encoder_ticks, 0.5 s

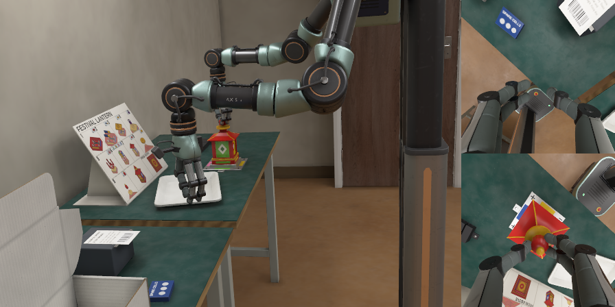R joints 32 19 57 17 -92 -140, 561 -401 180, -3 2 -100, -64 77 4, 18, tips 0 -17 145, 12 17 146, -12 17 146. L joints 8 27 87 26 -95 131, 458 401 173, 0 0 -100, 68 -74 0, 26, tips 0 22 146, 12 -20 146, -12 -20 146. Torso joints 917. Base. Camera 93 1531 583, 22 -94 -26, -98 -20 -7
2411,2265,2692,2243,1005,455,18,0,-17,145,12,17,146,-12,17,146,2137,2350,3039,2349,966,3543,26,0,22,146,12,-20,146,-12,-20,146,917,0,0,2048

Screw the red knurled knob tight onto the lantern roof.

2378,2278,2737,2277,1015,1208,3,0,3,137,12,2,140,-12,1,140,2137,2350,3039,2349,966,3543,26,0,22,146,12,-21,147,-12,-21,147,917,0,0,2048
